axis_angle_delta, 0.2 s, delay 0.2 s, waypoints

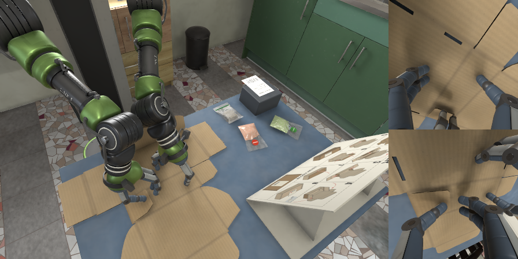R 567 -39 38, 20 35 -92, -7 94 34, 21, tips 0 -20 146, 12 18 146, -12 18 146. L 536 57 18, 2 -6 -100, 91 41 -1, 88, tips 0 53 145, 12 -52 145, -12 -53 146. Base. Camera 852 -83 640, -53 36 -77, 53 85 3

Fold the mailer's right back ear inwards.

right position: -0.1 -0.5 3.0; rotation: 0.80 0.55 0.26 1.0; gripper: 2.6; thumb: 0.0 -0.5 0.1; index: 0.0 0.0 0.0; middle: 0.0 0.0 0.0
left position: -0.5 0.2 -1.3; rotation: -0.19 -0.29 0.94 1.1; gripper: 8.8; thumb: 0.0 0.1 0.0; index: 0.0 0.0 0.2; middle: 0.0 0.1 0.0
base: 0.0 0.0 0.0
